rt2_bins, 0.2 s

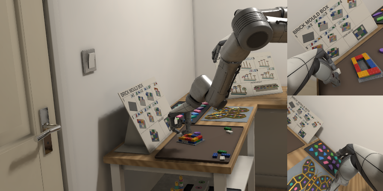R 526 -421 296, 0 0 -100, 100 0 0, 104, tips 9 -10 133, 25 112 135, 7 113 135, -11 113 131. L 698 168 68, 2 -4 -100, -97 23 -2, 1, tips 18 -38 122, 19 -64 124, 7 -47 72, -11 -45 64. Camera 469 1637 528, 24 -95 -19, -97 -23 -6

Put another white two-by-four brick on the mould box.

0 128 128 128 128 128 128 0 128 128 128 128 128 128 128 128 128 128 128 128 130 95 125 125 127 112 255 128 128 128 128 128 128 128 128 128 128 128 128
